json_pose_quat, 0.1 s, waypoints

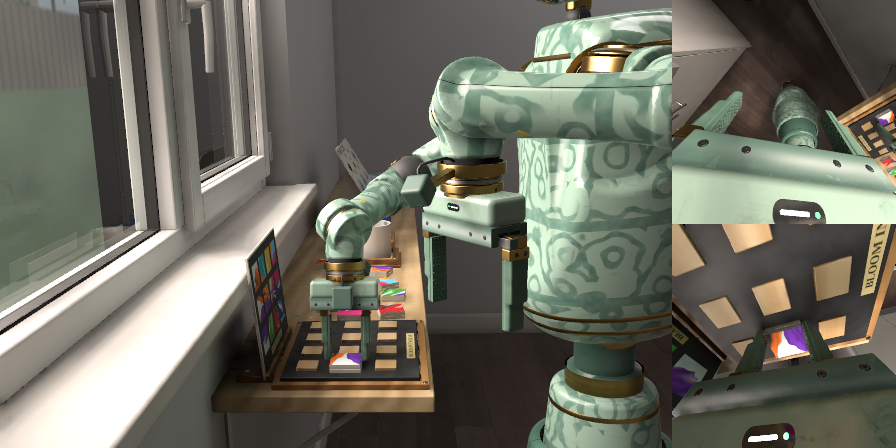R 428 54 34, 1 17 -98, -100 5 0, 50. L 259 437 240, 0 0 -100, 57 -82 0, 110. Base. Camera 329 1181 480, 9 -98 -20, -100 -9 -4
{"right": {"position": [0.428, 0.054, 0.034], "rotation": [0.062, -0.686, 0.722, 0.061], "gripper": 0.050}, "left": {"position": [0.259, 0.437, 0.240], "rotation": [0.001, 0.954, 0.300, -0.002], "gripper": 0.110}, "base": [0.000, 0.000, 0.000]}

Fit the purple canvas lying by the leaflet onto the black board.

{"right": {"position": [0.428, 0.053, 0.032], "gripper": 0.060}}
